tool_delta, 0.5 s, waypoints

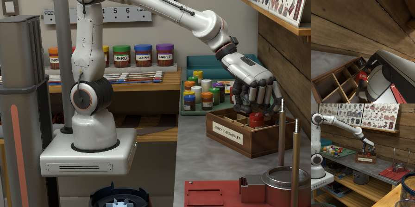R 276 425 1362, 3 100 -2, 79 -4 -61, 19, tips 25 39 155, 24 94 157, 9 63 89, -14 60 80, -31 60 72. Base. Camera 509, -1 26 96, 100 4 0

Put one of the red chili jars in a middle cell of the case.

R500500519499500500485t501505498i501494498m500500501r500500500l501500500 B500500500
